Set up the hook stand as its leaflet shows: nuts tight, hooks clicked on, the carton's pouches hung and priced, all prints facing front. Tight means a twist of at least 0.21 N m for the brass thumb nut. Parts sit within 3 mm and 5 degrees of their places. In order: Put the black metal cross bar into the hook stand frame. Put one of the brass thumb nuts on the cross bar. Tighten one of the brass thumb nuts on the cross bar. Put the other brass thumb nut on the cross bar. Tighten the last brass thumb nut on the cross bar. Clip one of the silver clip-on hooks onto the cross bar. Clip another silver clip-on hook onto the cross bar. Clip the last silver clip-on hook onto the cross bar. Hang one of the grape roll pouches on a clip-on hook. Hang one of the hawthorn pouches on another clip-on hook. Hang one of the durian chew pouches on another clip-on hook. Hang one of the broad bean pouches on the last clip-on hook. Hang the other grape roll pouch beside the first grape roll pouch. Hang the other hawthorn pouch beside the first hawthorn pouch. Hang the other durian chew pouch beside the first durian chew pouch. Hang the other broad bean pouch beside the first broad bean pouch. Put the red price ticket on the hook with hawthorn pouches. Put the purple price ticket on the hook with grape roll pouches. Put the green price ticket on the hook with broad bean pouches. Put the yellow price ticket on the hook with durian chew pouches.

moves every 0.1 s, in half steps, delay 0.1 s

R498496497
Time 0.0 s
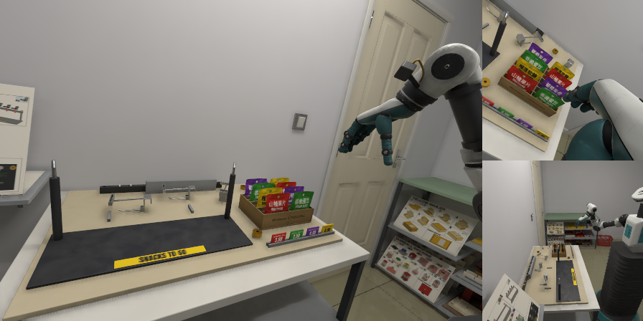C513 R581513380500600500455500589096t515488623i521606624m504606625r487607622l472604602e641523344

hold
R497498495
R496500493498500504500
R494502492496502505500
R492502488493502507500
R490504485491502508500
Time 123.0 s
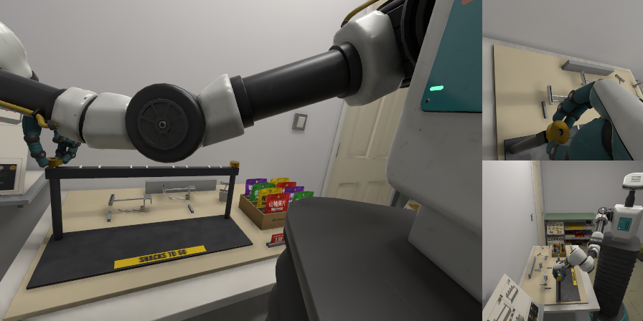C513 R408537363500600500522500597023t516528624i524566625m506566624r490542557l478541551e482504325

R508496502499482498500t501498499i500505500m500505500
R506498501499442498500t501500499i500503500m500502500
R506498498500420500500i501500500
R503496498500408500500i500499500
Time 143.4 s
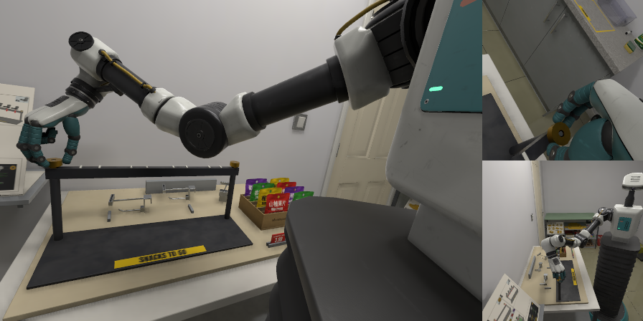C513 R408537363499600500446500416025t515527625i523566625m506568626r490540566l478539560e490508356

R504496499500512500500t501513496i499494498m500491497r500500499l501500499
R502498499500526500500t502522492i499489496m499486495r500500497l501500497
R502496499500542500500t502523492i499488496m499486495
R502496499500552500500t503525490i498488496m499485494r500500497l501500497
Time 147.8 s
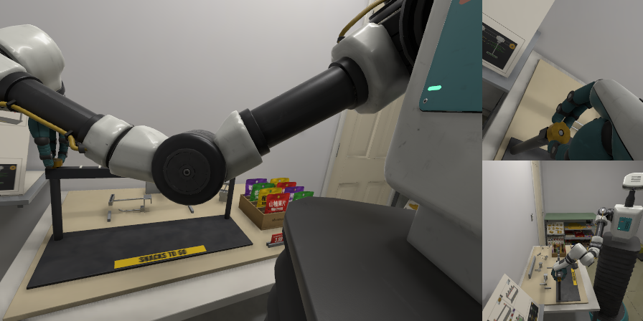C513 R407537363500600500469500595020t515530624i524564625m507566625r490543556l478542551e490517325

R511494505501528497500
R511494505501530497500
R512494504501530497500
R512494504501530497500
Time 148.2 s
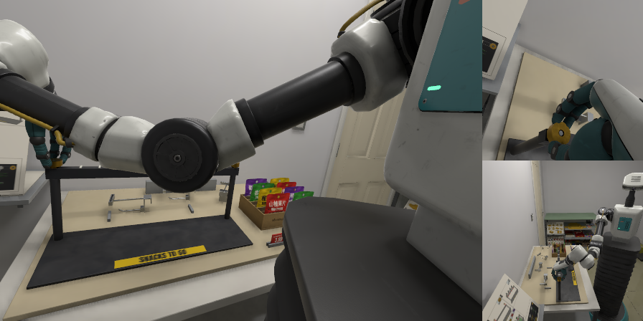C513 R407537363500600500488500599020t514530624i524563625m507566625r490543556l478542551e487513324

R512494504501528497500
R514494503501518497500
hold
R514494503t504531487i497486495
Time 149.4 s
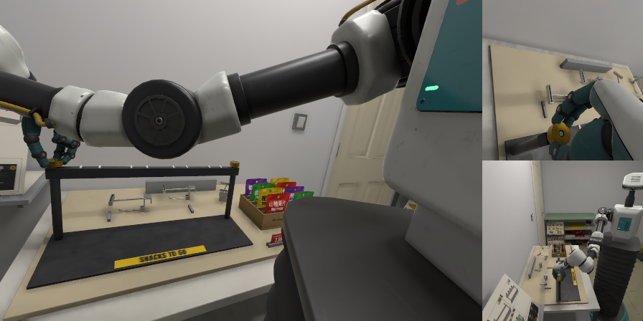C513 R407537363500600500523500597019t512530624i524562624m507566625r490543556l478542551e481503325

R514494500499532498500t506532486
R514494500501528497500
R514494500501520497500t509532487
hold
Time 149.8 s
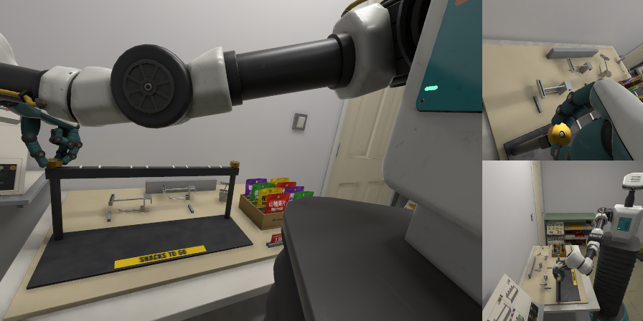C513 R407537364500600500540500592019t510530624i524561624m507566625r490543556l478542551e478494325

hold
Rt511533486
hold
R508494497500500500500
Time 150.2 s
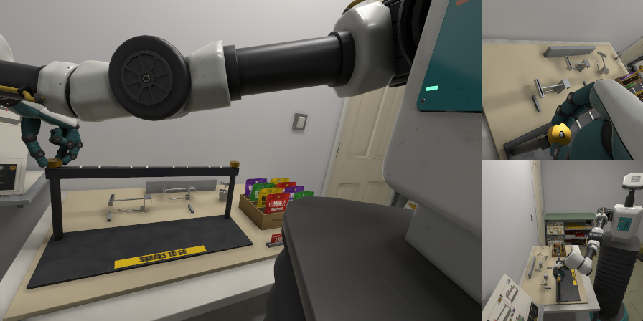C513 R407537364499600500542500591019t511529624i524561624m507566625r490543556l478542551e477491326

hold
hold
hold
R505496497500500500500
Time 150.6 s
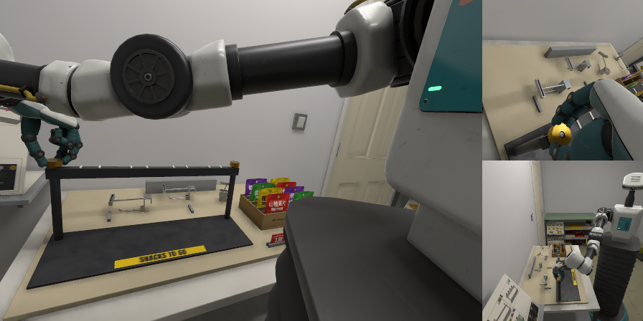C513 R407537364499600500542500591019t512529624i524561624m507566625r490543556l478542551e477491326

Rt510533486
hold
hold
R503496498500500500500
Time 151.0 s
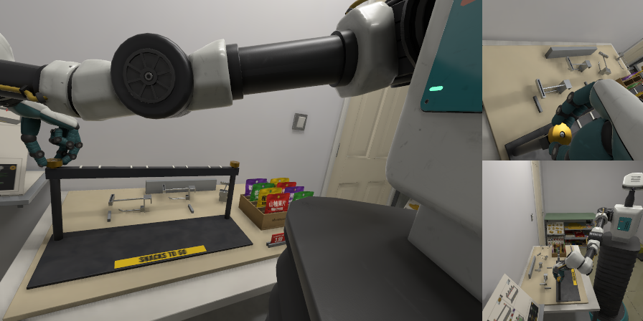C513 R407537364498600501541500591019t513530624i524561624m507566625r490543556l478542551e477491326

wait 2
Rt510533486
Rt508527491i498490497m499486495
Rt503511497i499496499m500495498
Rt499499500i500501500m500501500
Rt500497500i500503500m500503500
Rt500495500i500505500m500504500
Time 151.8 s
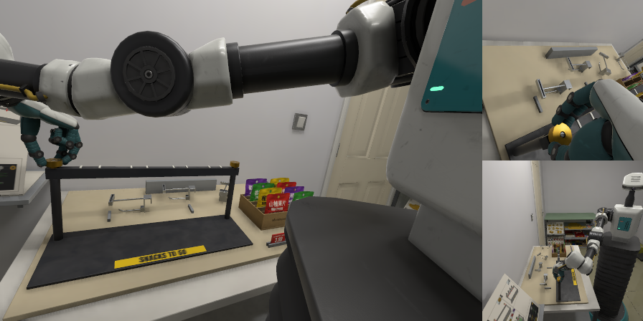C513 R406537364498600501541500591021t513529624i524562625m507567625r490543556l478542551e476491326

Rt501492500i500509501m500507500r500499502l500500502
Rt501494500m499503500r500498506l501498505
Rt501497500r500499504l501496505
Rt501500500r500499503l501498505
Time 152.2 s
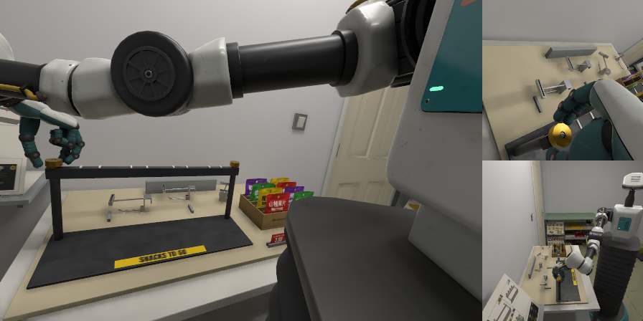C513 R407537364498600501541500591036t514521624i524571625m507574625r490542558l478541553e476490326

Rr500498503l500500503
Rr500498503l500500503
Rr500499503
hold
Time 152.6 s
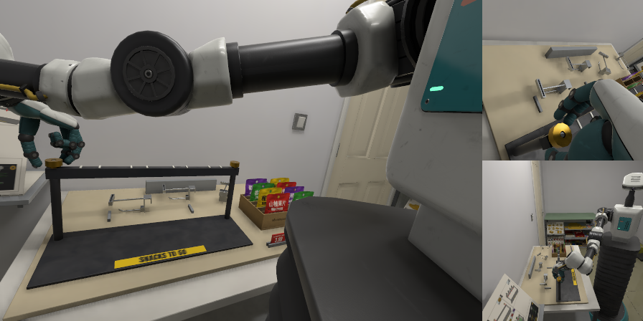C513 R406538364498600501541500591036t515521624i524572625m506573625r491539563l478539558e476490326

hold
R511476498499502496500r500501501
R517456503497502495500
R516436528496496501500
R517432554493490504500
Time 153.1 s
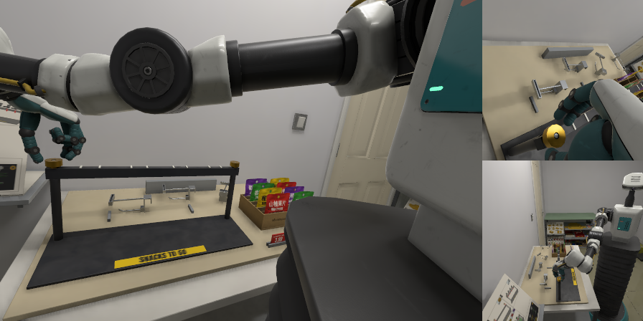C513 R408533364500600500542500591036t515521624i524572625m506573625r491540565l479539559e476490326

R517428575492486506500
R517432587490486507500
R519434593492486506500
R521434592493488507500
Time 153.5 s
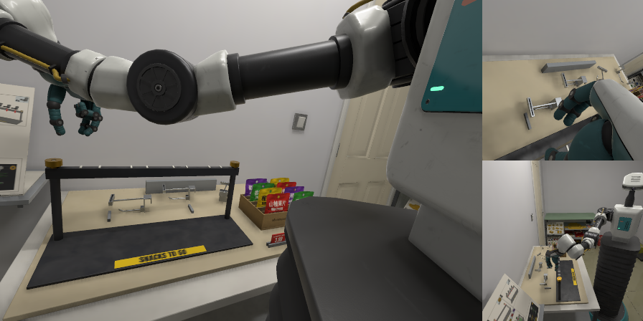C513 R410522375497600495535506593036t515521624i524572625m506573625r491540565l479539559e478493335

R523440585493488507500
R526446581493490507500
R522456562493492504500
R518468541497494502500
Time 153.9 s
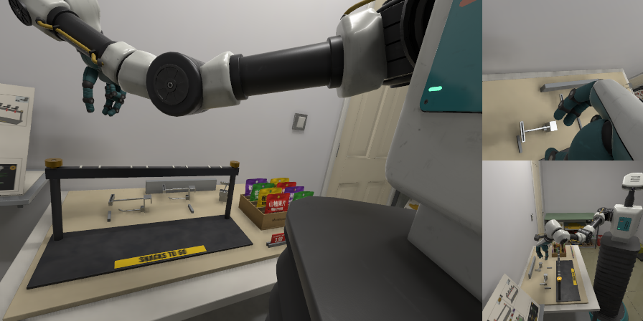C513 R414510394493599488527513595036t515521624i524572625m506573625r491540565l479539559e479490348

R511482517498496501500
R505492504
hold
hold
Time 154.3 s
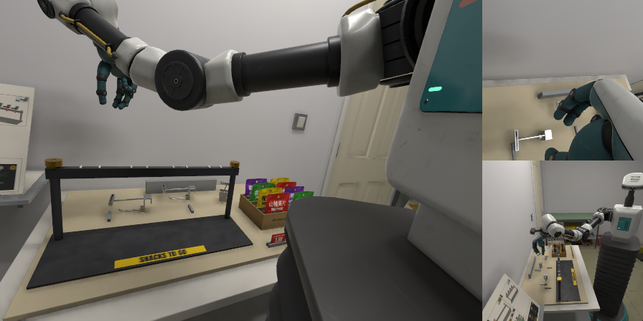C513 R416505402492599485523516596036t515521624i524572625m506573625r491540565l479539559e480488352

hold
Rt500499500i500502500m500499500
Rt500492502i498510502m499490494
Rt500480502i496522502m499475477
Rt501475500i495524500m500475462
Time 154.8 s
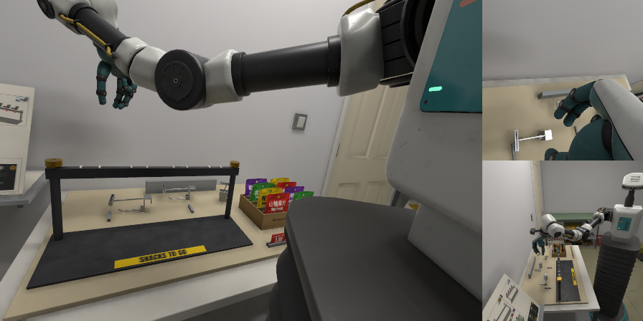C513 R416505402492599485523516596039t515519625i523576626m506569624r491540565l479539559e480488352

Rt500476497i494521496m501484460
Rt500485497i495512496m501495477
Rm501500489
Rm500500495
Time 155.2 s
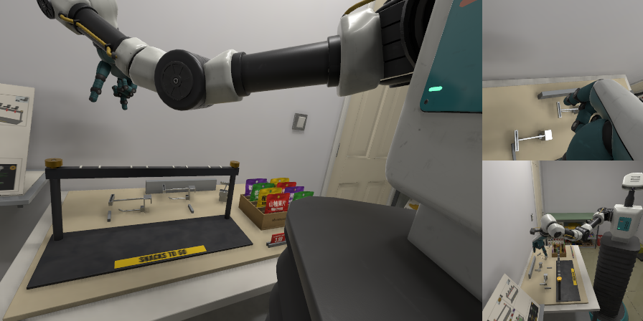C513 R416505402492599485523516596068t515490624i516603625m506543579r491540565l479539559e480488352

hold
B497499500
B490494500
B479488500
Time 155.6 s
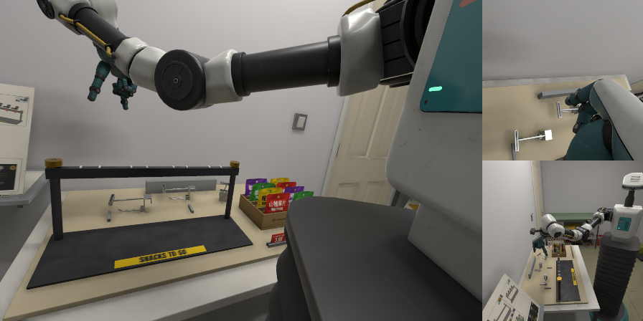C513 R416505402492599485523516596070t515488623i515603625m506543574r491540565l479539559e480488352

B470483500
B465480500
B464480501
B468482501
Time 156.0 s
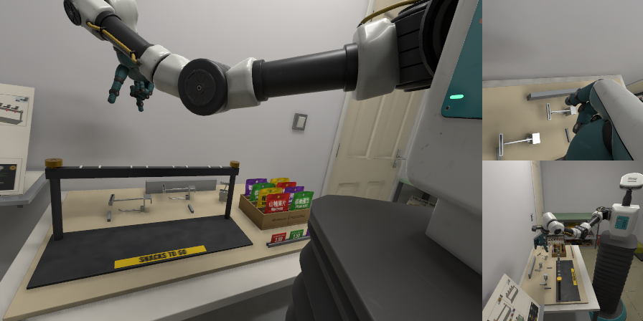C513 R428505408492599485523516596071t515488623i515603625m506543574r491540565l479539559e492489358

B476486500
B487492500
hold
hold
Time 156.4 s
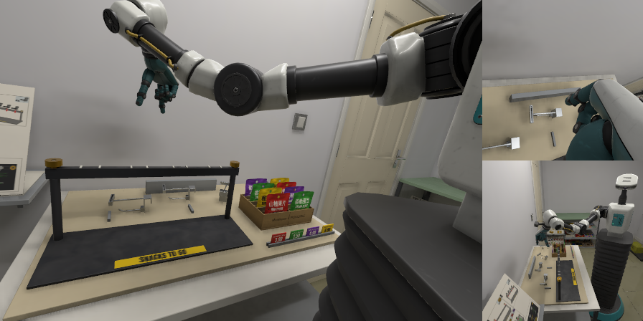C513 R440505413492599485523517596071t515488623i515603625m506543574r491540565l479539559e502488363

hold
hold
hold
hold
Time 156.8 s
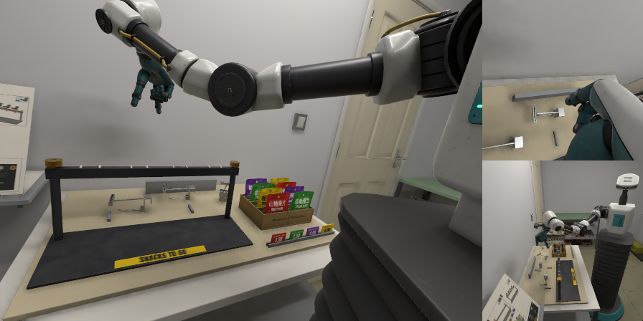C513 R437506412493599485523516596071t515488623i515603625m506543574r491540565l479539559e502488363

hold
hold
hold
hold
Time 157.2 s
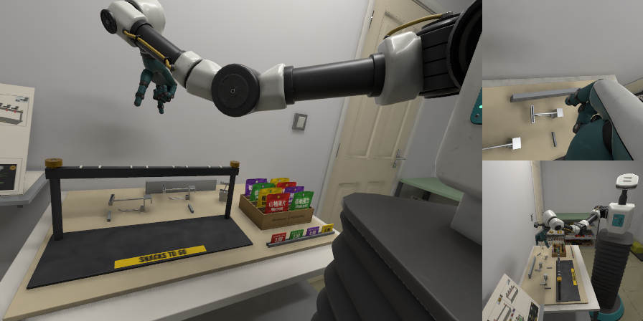C513 R438505413492599485523516596071t515488623i515603625m506543574r491540565l479539559e502488363

hold
R504498499
R504510499e499510503
R503526498e499528503
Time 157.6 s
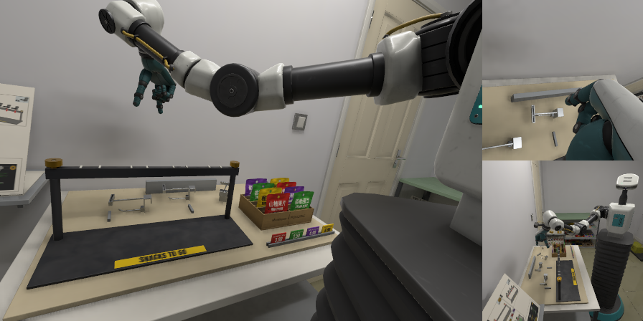C513 R438505413492599485523516596071t515488623i515603625m506543574r491540565l479539559e502488363

R502544496e499546503
R502552496e499554503
R502548496e499550503
R503540498e499544503
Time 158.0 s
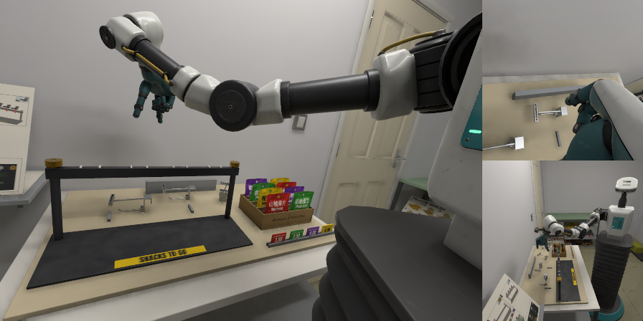C513 R438514413492599485523516596071t515488623i515603625m506543574r491540565l479539559e502496363

R503532498e498538504
R503532498e497538502
R503532498e495538503
R503524498e493536504
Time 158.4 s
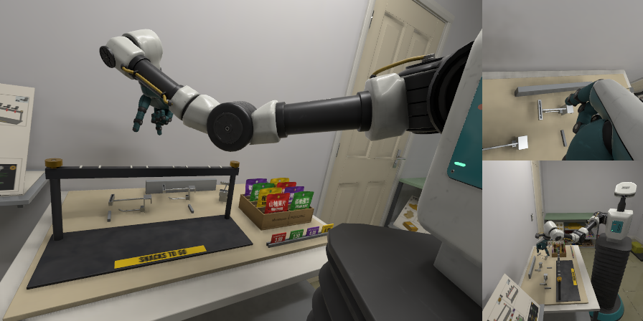C513 R438522413492599485523516596071t515488623i515603625m506543574r491540565l479539559e502506363

Re493522504
hold
hold
hold
